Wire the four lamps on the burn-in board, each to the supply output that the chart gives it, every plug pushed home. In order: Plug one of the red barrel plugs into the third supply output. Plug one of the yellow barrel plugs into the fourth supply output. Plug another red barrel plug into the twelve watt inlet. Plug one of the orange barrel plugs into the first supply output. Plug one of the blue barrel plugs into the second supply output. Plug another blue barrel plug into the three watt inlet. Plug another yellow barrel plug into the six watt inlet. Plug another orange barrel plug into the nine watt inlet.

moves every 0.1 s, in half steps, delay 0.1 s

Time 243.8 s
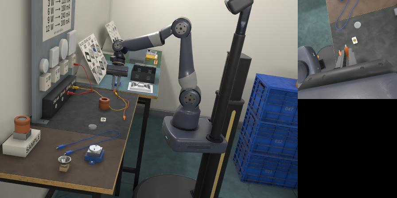C521 R470630623498586450400500504011e547544639

R451450546500536500500
R450466544500536500500
R450476540500536500500
R451484534500536502500
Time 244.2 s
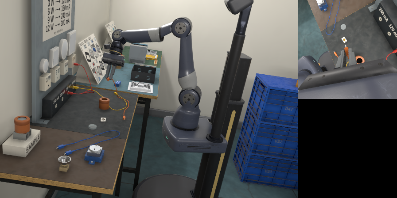C521 R460621632487586452404501528011e546544640

R449496524500536502500
R448504518500536500500
R447512509500536500500
R447522500500536502500
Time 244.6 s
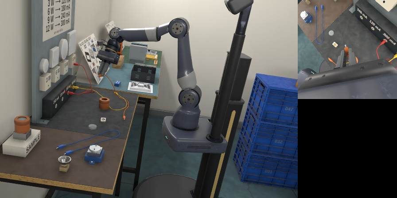C521 R447622637473586458417501555011e541546642

R446530492500536502500
R445536487500536502500
R448540478500536502500
R455540473500536500500
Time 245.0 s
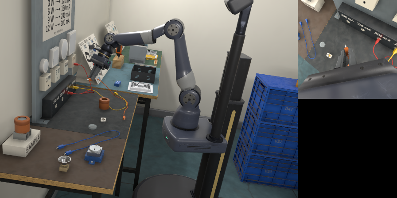C521 R435629634462586467434500576011e536548640

R460540468500538500500
R464540465500538502500
R472536462500536502500
R475536455500536500500
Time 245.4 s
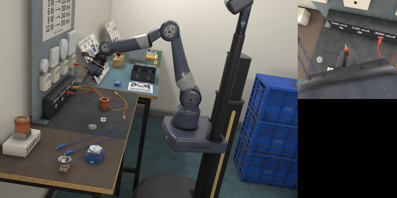C521 R427638626454586479458500591011e530550636

R482534452500536500500
R486534448500536500500
R483536446500536500500
R477542445500536500500
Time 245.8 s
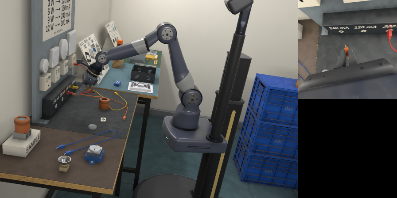C521 R423646615451587492483500599011e525553628

R460550454500534500500
R447558462500528502500
R446550478498518502500
R458534493498508502500
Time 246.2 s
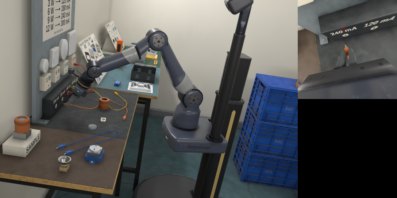C521 R414657606450587502502499600011e516560622

R478516502
R494504501500500500500
hold
R502498502
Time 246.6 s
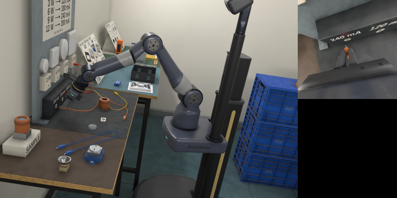C521 R410660606450586502504500600011e510566621

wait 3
R502496502
hold
hold
R502498502
hold
R501498504
R497498507
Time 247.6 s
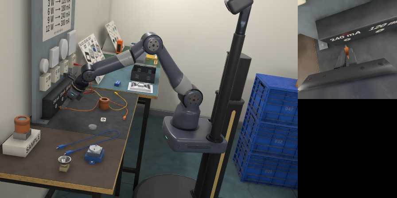C521 R410660606450586502504500600011e510565621

R495498509
R494498511
R494498511
R493498507
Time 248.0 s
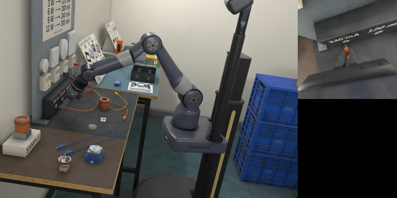C521 R408660608450586502504500600011e509566622

R492498503
R490500502
R490500502
R490498502
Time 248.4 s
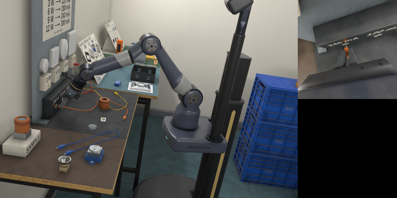C521 R406660609450586502504500600011e508568622

R488498502
R486498502
R484498503
R480498501
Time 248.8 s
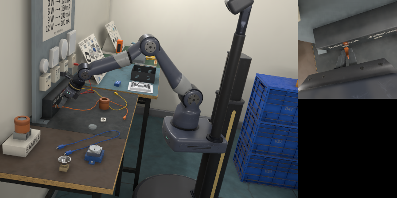C521 R405660609451587502504500600011e507569622

R478498502
R480498501
R478498502
R498500502500500502500
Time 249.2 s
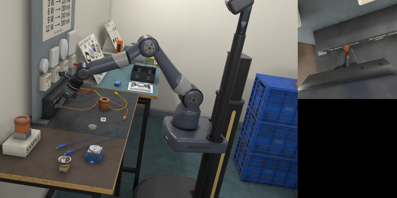C521 R404660609452588503504500600011e506570622

hold
hold
R498498502500500502500
hold
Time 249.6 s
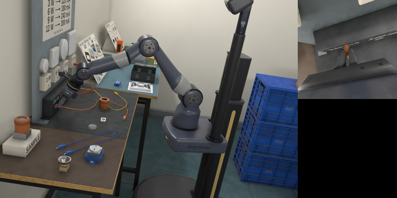C521 R404660609451587503504499600011e506569622

hold
R500498502500500500500
hold
hold
hold
R502498502
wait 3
R502498502500500500510
R502498502500500500507
R502498502500500500512
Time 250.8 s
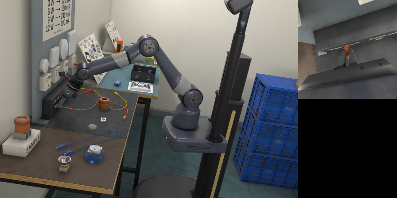C521 R404660609451587503504499600019e507569622

R510488498498500502500
R524472496499500504500
R542456481501494504500
R554450459500486502500
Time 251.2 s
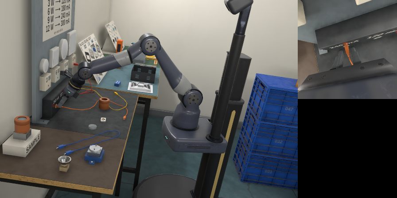C521 R407656608450586502504500600026e512564622

R554460433500478500500
R543478412500470498500
R531494402500466500500
R530500396500464500500
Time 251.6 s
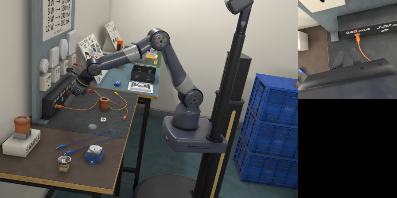C521 R417649592450586493485500599026e519559617

R528502398500464500500
R526502399500464500500
R526500397498464500500
R528500396498464500500
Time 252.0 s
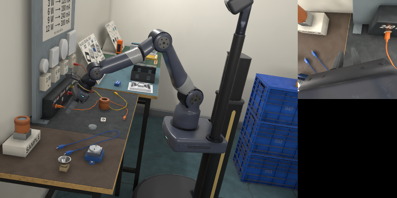C521 R424650569453586480459499591026e520560610

R528504398500464500500
R528506398500466500500
R525518403498468500500
R520536410498470500500
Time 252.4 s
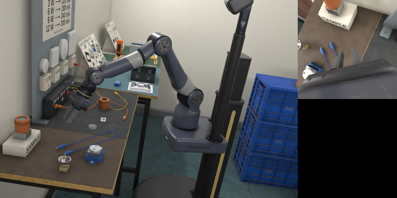C521 R429652547460586469437499578026e518565603

R511548429498476500500
R502550459498488500500
R497538482
R499516496500498500500
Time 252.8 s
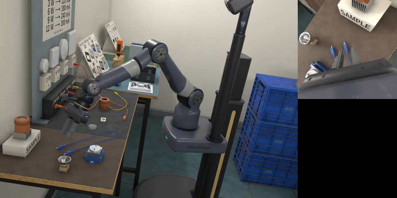C521 R431662534465586463427499568026e514572596

hold
hold
hold
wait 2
R500500498
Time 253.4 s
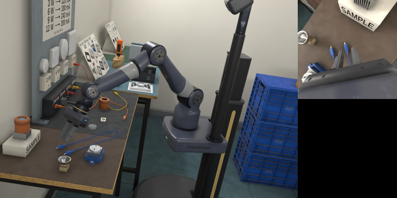C521 R431663533465586463426499568026e514572596

R497504494
R497506494
R499506494
R499506494500498498500
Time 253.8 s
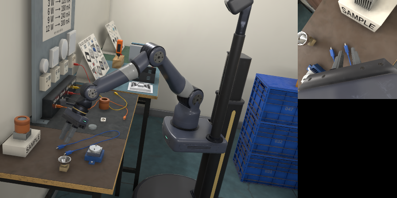C521 R430664532465586463426499568026e513574595

R497506494
R497504494
R499506494
R497506496
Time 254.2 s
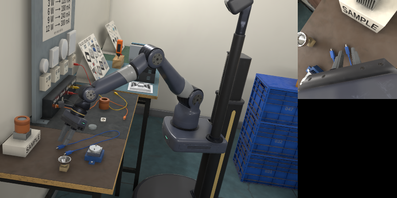C521 R430666530466586463426500567026e512576594

R498506500
R500508502
R502510502
R502510502
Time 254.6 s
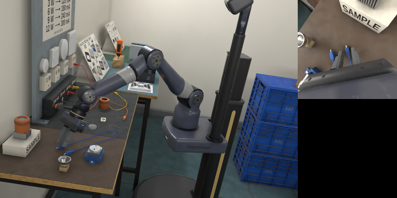C521 R429668530466586463426500567026e511577593

R502508502
R502508502
R502510502
R500498502
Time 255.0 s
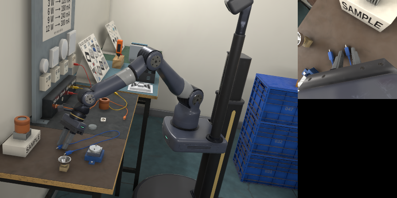C521 R429670530466586463426500567026e510578593

hold
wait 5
R502496502
hold
hold
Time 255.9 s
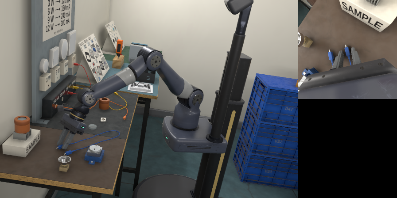C521 R429670530466586463426500567026e510578593

hold
R500498502500500500474
hold
hold
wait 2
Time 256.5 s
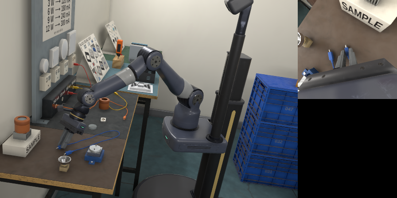C521 R429670530466587463426500567011e510578593

hold
R503484506
R506458509
R506434523500504500500
R505420546500510500500
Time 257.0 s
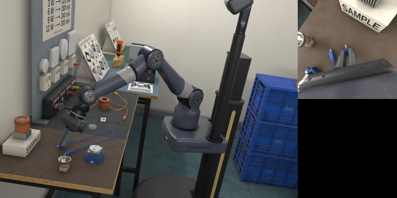C521 R430664531466586463426500567011e513574595

R505426572500516500500
R500450591500522500500
R497474608500526500500
R496490612500528500500
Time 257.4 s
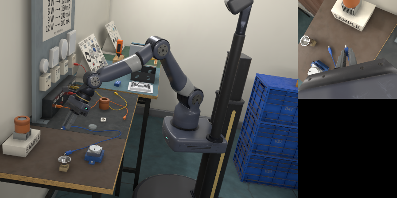C521 R430652547461586468436500577011e519563605

R495496610500528500500
R494498612500530500500
R494500614500530500500
R494500614500528500500
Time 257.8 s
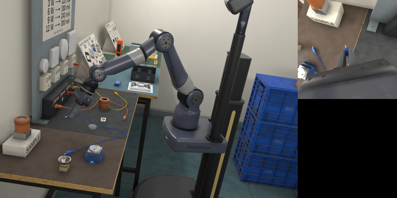C521 R428651572455586476454501589011e522557615

R495498610502528500500
R496500614502530500500
R496500612500528500500
R494498616500530500500
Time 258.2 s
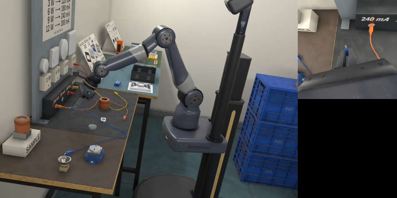C521 R427651592452586485471500596011e524555621

R494500612500530500500
R492502613502528500500
R478514603502526500500
R457528586500522500500
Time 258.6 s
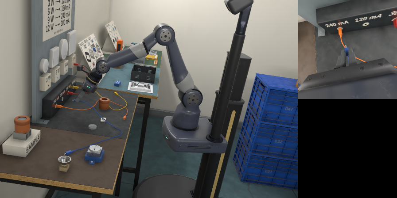C521 R424652620450586497495500600011e523555630

R445538563500516500500
R447536535
R461524512
R484510503
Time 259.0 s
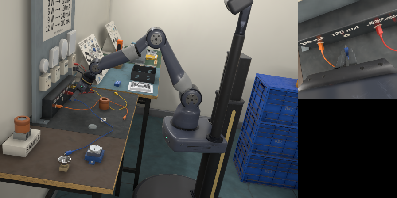C521 R414659631450587502504501600011e514561632

hold
hold
hold
hold
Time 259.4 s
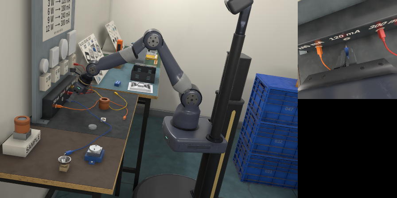C521 R412660631450586502504500600011e512563632

R502498498500502500500
hold
R502498500500500500500
hold
hold
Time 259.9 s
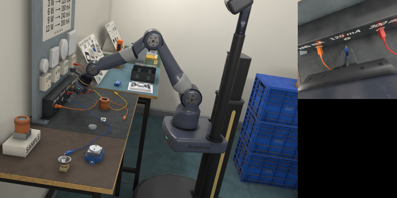C521 R412660631450587502505500600011e512563632

hold
R498498502
R495498507
R493498509
R493496509
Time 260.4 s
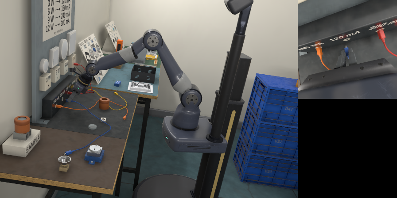C521 R411660632450587502505500600011e511563633

R493494509
R493496509
R491498506
R490498502
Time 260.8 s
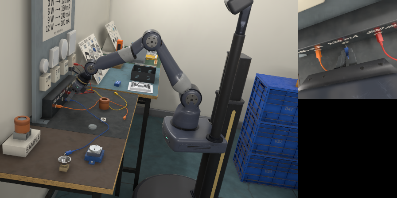C521 R409660633450587502505500600011e510564633

R490498502
R490498502
R488498502
R488496500
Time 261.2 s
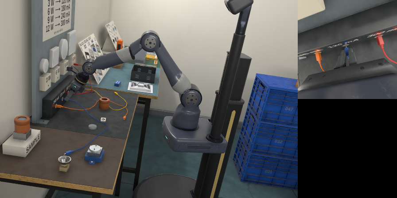C521 R407660634451587502505500600011e509566633

R486496500
R482496501
R480496501
R478496502
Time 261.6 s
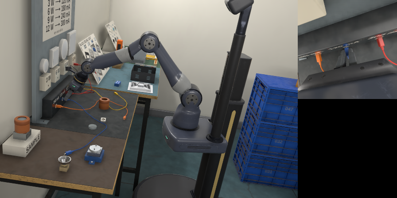C521 R406660634451587502505500600011e508567633

R480496501
hold
R498500500500500502500
R498498500501500504500
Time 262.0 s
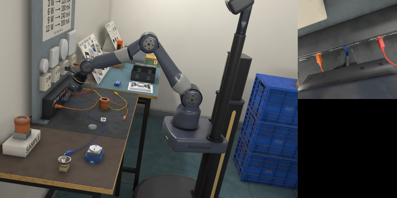C521 R405660634452588502505500600011e507567633

hold
hold
hold
hold
R500498500500500500500
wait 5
R502498500
hold
R502498500500500500510
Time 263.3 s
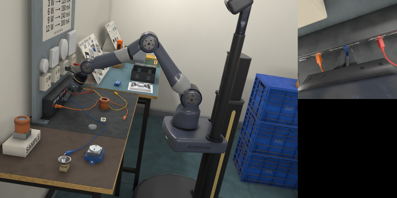C521 R405660634452588503505500600011e508567633

R502498500500500500507
hold
hold
R504496501500500500508
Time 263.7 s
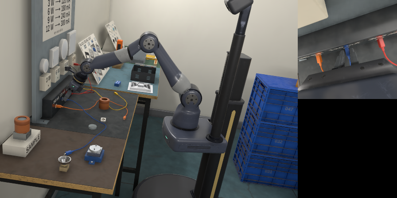C521 R405660633452588503505500600018e508567633

R514482500499498504500
R530466495
R547454474500494502500
R557452450500488500500
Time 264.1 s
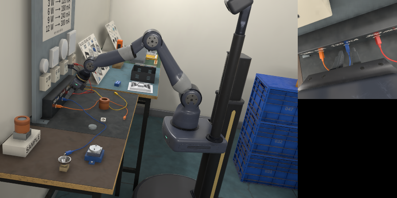C521 R411654631450587501503500600026e514561633

R553464425500482500500
R540486409500478500500
R532498398500476500500
R530500396500474502500
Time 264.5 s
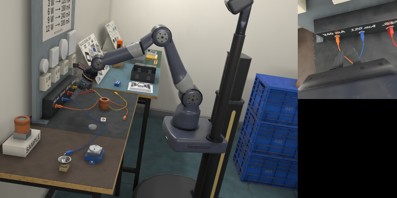C521 R420649612450586494487500599026e522556627

R528502396500474502500
R530502394500474500500
R528500396498476500500
R528500398498474500500
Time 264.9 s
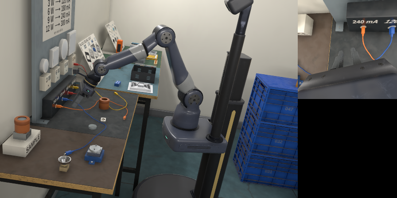C521 R427650590451586485469499595026e524555620

R530500396500474500500
R530500396500474500500
R530502394498474500500
R530502396498474500500
